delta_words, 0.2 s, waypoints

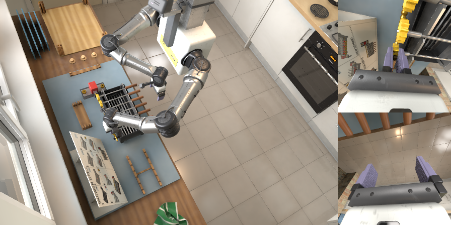R 147 1402 894, 0 100 0, -46 0 89, 94. L -94 1466 648, 0 100 1, 89 0 46, 12. Base. Camera 2454, 14 87 47, 99 -16 0

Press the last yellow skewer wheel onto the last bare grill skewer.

R right 0 tipaway 0 L right 4 away 2 close 12 B500500500
